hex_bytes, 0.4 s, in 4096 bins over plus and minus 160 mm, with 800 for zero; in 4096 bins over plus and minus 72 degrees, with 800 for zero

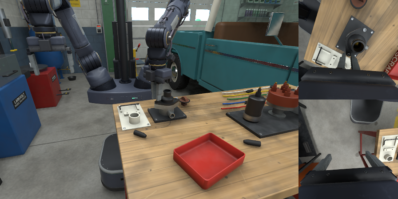R -359 150 599, 0 100 0, 96 0 27, 110. L 29 256 596, 0 100 0, 66 0 -75, 15. Base. Camera 1187, 0 41 91, 100 0 0

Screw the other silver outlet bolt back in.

80080080080080080000D7F67FA8058007FD247DCE800800800
